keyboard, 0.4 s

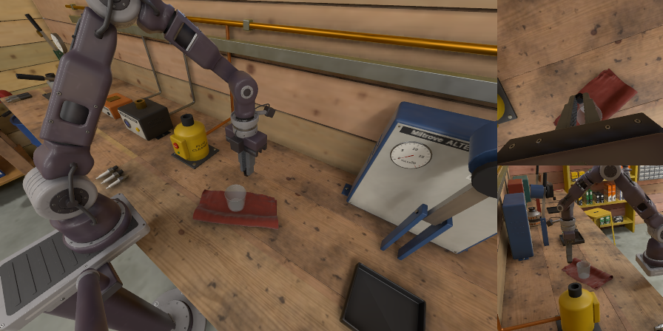R -5 412 420, 2 100 3, 75 0 -66, 15. Camera 531, 0 69 73, 100 0 0

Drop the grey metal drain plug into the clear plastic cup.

> a30 r1 s44 k1 x5
